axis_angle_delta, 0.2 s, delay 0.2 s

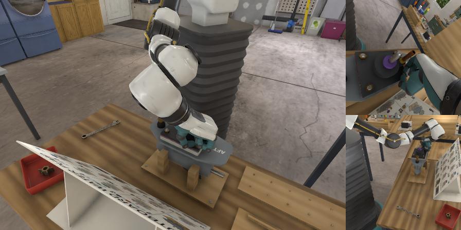R 502 -411 189, -1 0 -100, 29 96 0, 0, tips 17 37 105, 18 59 106, 7 44 69, -9 40 61, -21 40 55. Base. Camera 781 -631 562, -70 38 -61, 47 88 1

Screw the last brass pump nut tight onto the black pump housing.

position: -0.2 -0.1 0.2; rotation: 0.00 -0.01 -1.00 36.7; thumb: 0.0 0.4 -0.2; index: 0.0 -0.4 -0.2; middle: 0.0 0.0 -0.2; ring: 0.0 0.0 -0.2; little: 0.0 0.0 -0.2
base: 0.0 0.0 0.0
